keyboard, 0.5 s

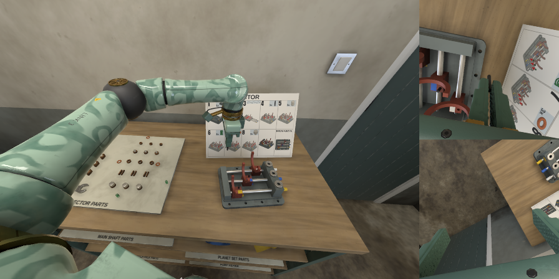R 509 44 210, 0 100 0, -93 0 36, 110. L 73 372 402, 0 100 -1, -3 1 100, 5. Base. Camera 524, 0 66 75, 100 0 0

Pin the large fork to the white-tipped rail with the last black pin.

L> d107 f18 s34 q2 x5
